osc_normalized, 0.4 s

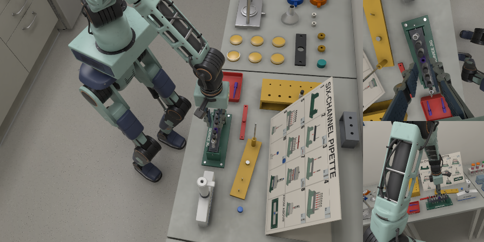R 482 -73 144, 0 0 -100, -93 -38 0, 26. Base. Camera 808 -535 1079, -38 37 -85, 83 55 -13

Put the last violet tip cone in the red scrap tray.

[0.001, 0.004, -0.210, 0.000, 0.000, 0.000, 0.63, 0.000, 0.000, 0.000]
